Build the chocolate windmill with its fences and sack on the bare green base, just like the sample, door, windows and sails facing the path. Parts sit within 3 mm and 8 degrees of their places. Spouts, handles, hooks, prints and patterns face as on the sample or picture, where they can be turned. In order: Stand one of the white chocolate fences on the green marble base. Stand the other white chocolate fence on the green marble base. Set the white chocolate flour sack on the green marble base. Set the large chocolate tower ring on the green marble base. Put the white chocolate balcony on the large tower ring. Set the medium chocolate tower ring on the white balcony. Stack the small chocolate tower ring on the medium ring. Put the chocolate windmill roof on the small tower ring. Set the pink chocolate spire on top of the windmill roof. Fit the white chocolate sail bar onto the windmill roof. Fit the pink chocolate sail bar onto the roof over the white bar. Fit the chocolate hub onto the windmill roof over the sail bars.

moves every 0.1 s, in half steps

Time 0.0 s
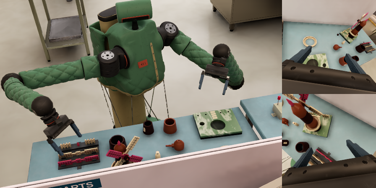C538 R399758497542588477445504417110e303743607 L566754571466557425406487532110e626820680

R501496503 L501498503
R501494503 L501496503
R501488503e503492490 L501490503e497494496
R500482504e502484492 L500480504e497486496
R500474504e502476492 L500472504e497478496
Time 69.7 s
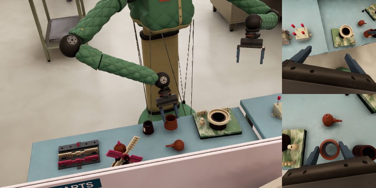C538 R515795569517583447405500470063e392695613 L624747618485582445403500525110e693747749

R552422501500490500500e530464473
R575422500500490500500e550470463
R589430500500488500500e564472458
R598442499500488500500e579480454
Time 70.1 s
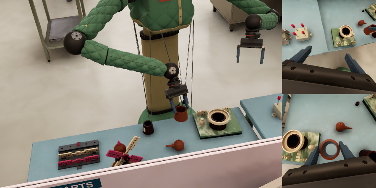C538 R531780569521583449408500462063e400688607 L624747618485582445403500525110e693747749

R607450499500488500500e589484453
R611466501500488500500e595496456
R612476499500488500500e602504460
R614488500500488500500e607508463
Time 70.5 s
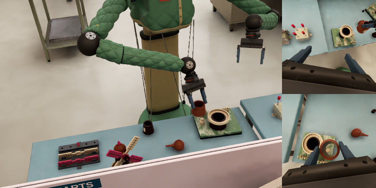C538 R555774569525583451411500454063e419686598 L625747618485582445403500525110e693747749

R611500501500488500500e607508467
R600512500498490499500e600516475
R586518501498490499500e589522483
R558520502e565522490
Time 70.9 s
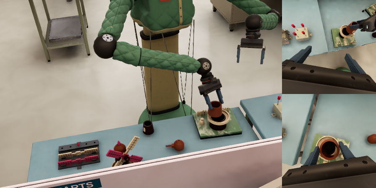C538 R575777569528583453415499448063e439688593 L625747618485582445403500525110e693747749

R536514501501496498500
R513506500
hold
hold
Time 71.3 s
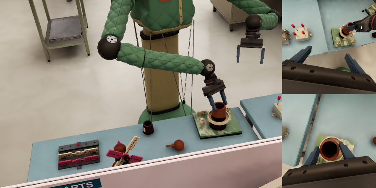C538 R578779569529583453415500447063e443690592 L624747618485582445403500525110e693747749

R496498503
hold
hold
R496498500
hold
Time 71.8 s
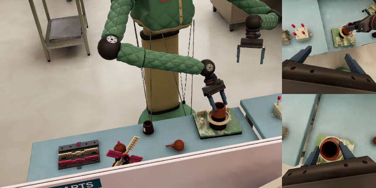C538 R578779569529583453415500447063e443690592 L625747618485582445403500525110e693747749

hold
R496496503
hold
hold
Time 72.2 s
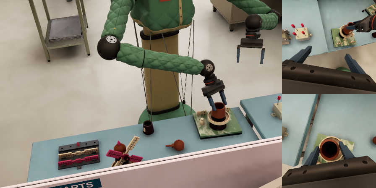C538 R578779569529583453415500447063e443690592 L625747618485582445403500525110e693747749

R499500502
R499502502
R498508499
R498510499
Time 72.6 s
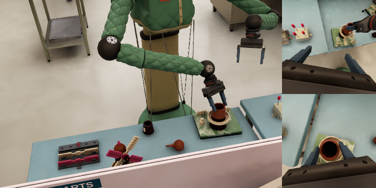C538 R578781568529583453415500447063e443691593 L625747618485582445403500525110e693747749

R497514501
R497514501
R497512501
R499506502
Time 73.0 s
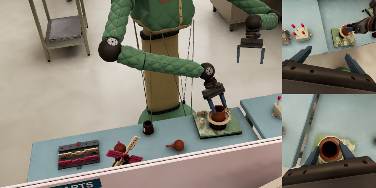C538 R578784568529583453415500447063e444693593 L625747618485582445403500525110e693747749

hold
R496498503
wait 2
R497498501500498500519
hold
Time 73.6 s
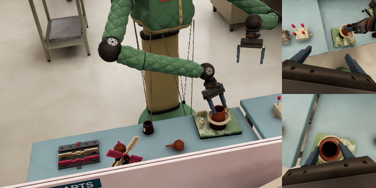C538 R578784568530583454416500446072e443694593 L625747618485582445403500525110e693747749

hold
hold
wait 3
R495490504
R492480507e504488497
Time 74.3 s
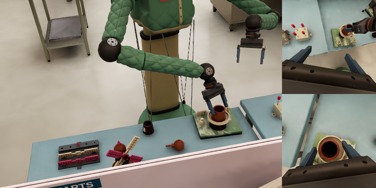C538 R578784568530583454416500446082e443693593 L625747618485582445403500525110e693747749

R479468509500496500500
R464460512501492503500
R436464513503486504500
R412470511503478504500e419460515
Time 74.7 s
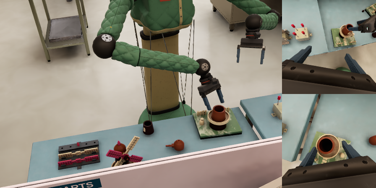C538 R571777570531584456419499442082e435687594 L625747618485582445403500525110e693747749

R392480510504474505500e401458523
R386486508504472505500e400456530
R383496507503472506500e401462535
R382500504503472506500e404462539
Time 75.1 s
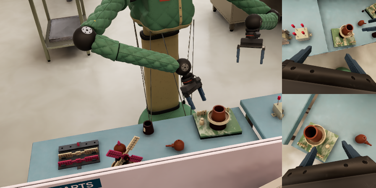C538 R548775571536586464432498427082e412678600 L624747618485582445403500525110e693746750

R386508504505472507500e413464539
R383508502506472506500e417466544 Le495510488
R383510502504472505500e423468545
R380516503503472506500e428472545
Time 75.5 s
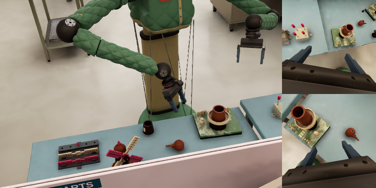C538 R524777572538589474448498415082e393671610 L625747618485582445403500525110e693747749

R384520503505472507500e438482543 Le496502491
R388522501505472507500e435506549
R385530501505470507500e436518551
R392534502503472506500e446512546
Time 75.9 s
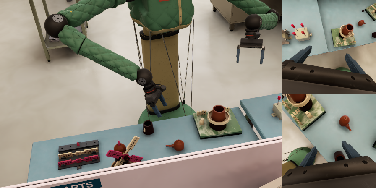C538 R501782572538591485466499406082e377670621 L624747618485582445403500525110e693747750

R402538501503474506500e460512535
R419538502503478504500e469532531
R442532502503482504500e479536523
R469520503501490503500e494518506
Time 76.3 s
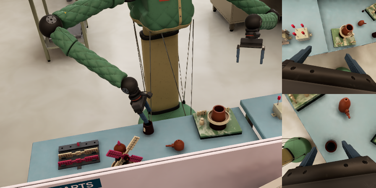C538 R483790571538592493482500402082e368674630 L624747618486582445403500525110e693746749

R487510502501494503500
hold
hold
hold
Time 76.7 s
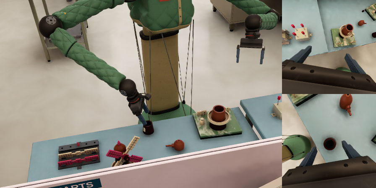C538 R481792571537593494484500401082e368675630 L624747618485582445403500525110e693747749

hold
hold
R503496504
hold
R504496502
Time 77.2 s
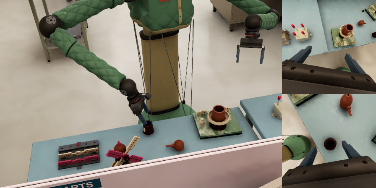C538 R482792571537593494484500401082e368675630 L624747618485582445403500525110e693747749

hold
hold
R501496503
R501504503
R504518502
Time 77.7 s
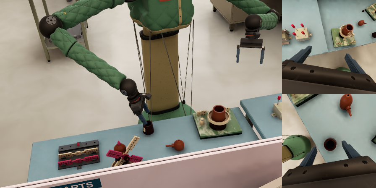C538 R482792571537593494484500401082e368675630 L624747618485582445403500525110e693747749

R509534500
R512544500498502499500
R509542500
R506530501
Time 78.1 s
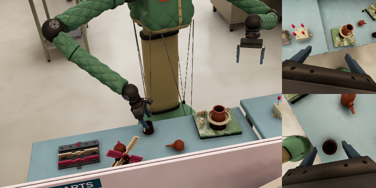C538 R484801571537593494484500401082e372679627 L624747618485582445403500525110e693747749

R504516502500500500500
R501504503
hold
R501496503500500500467
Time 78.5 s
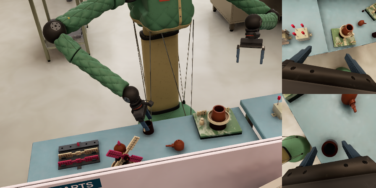C538 R484803571537593494484500401082e373680626 L624747618485582445403500525110e693747749

hold
hold
hold
hold
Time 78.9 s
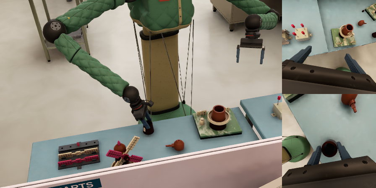C538 R484803571537593494484500401051e373680626 L624747618485582445403500525110e693747749

hold
R501488503
R501476503500502500500
R506462501500510500500e502486496
R515450501500518500500e507480492
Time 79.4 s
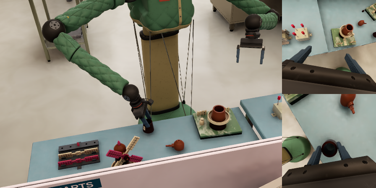C538 R485799571537593493481500402051e372679627 L624747618485582445403500525110e693747749

R528444499500528500500
R535444499500534500500
R544446499500538500500
R548448499500540500500
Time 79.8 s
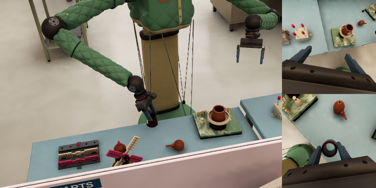C538 R491788570534593485459500409051e372675626 L624747618485582445403500525110e693747749

R554454497500542500500
R556458498500540500500
R557460499500540500500e547498460
R556462501500540500500
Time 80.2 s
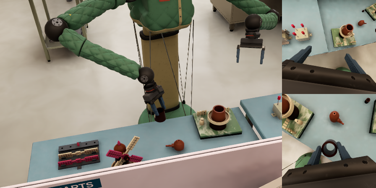C538 R502780569528593476434500424051e378675620 L624747618485582445403500525110e693747749

R557464499497542501500
R559468500499542502500
R559470500500540500500
R562472500500540500500e571506452
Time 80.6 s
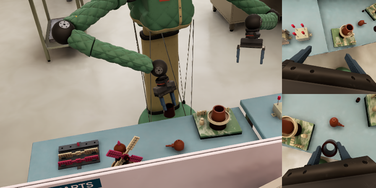C538 R515773569520593468415500447051e389676612 L624747618485582445403500525110e693747749

R560474499498540499500e576502453
R564472500498542499500
R561478501500540500500
R564476500500540500500
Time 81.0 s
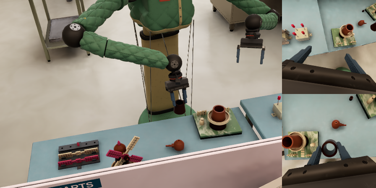C538 R528769569510593464403500474051e404677604 L624747618485582445403500525110e693747749

R559480500500540500500e587510461
R561482501500540500500e586508463
R563482502500540500500e594510465
R563486502500540500500e590514469
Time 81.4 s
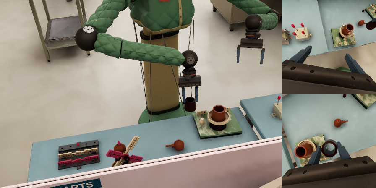C538 R541766568499593463400499502051e421678597 L624747618485582445403500525110e693747749

R561484501498540499500e592510473
R560490503500540500500
R561490501500540500500
R562492504500540500500
